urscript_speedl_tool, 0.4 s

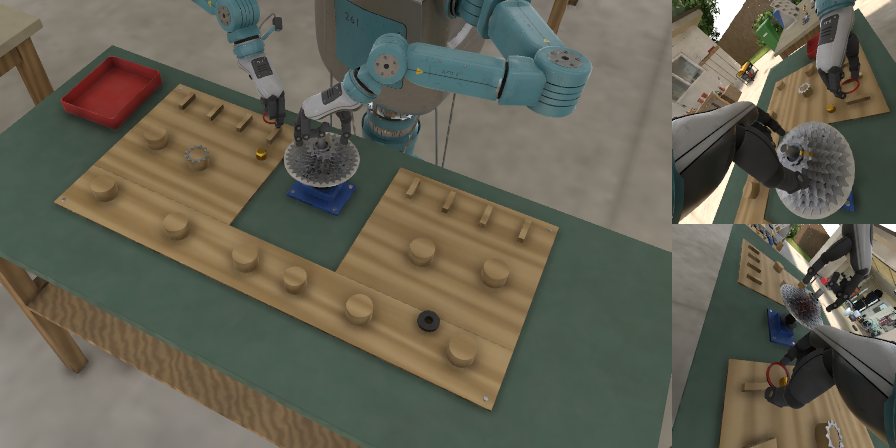R -122 890 993, 1 100 -1, 46 -1 -89, 25, tips 15 19 124, 15 73 125, 6 44 71. L -14 813 841, -4 100 0, 99 4 12, 48, tips 15 -4 124, 15 -89 126, 6 -44 74. Base. Camera 960, 1 79 62, 100 -2 0

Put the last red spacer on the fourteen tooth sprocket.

speedl(in_tool([0.000, 0.000, 0.000, 0.00, 0.00, 0.00]), a=5) # right
rq_move(199) # right
set_thumb([0.000, 0.000, 0.000]) # right
set_index([0.000, 0.000, 0.000]) # right
set_middle([0.000, 0.000, 0.000]) # right
speedl(in_tool([0.000, -0.003, -0.088, 0.00, 0.00, 0.00]), a=5) # left
rq_move(128) # left
set_thumb([0.000, 0.000, 0.000]) # left
set_index([0.000, 0.000, 0.000]) # left
set_middle([0.000, 0.000, 0.000]) # left
set_base([0.000, 0.000, 0.000])
